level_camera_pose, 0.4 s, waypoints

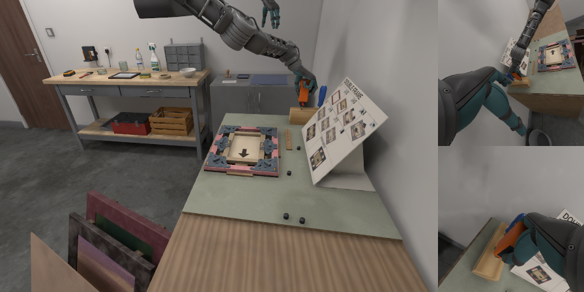R 403 380 1105, 0 100 0, 98 0 -21, 36, tips 15 20 124, 24 71 125, 7 71 125, -10 40 60. L 270 97 1414, 0 100 0, -40 0 92, 96, tips 15 13 123, 24 -104 125, 7 -107 125, -10 -40 66. Base. Camera 1392, -2 52 86, 100 5 0
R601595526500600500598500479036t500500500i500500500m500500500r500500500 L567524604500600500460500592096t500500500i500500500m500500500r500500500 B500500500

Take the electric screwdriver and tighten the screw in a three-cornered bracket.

R601590526500600500598500479021t502533489i498482495m499483494r500501498 Li500498499
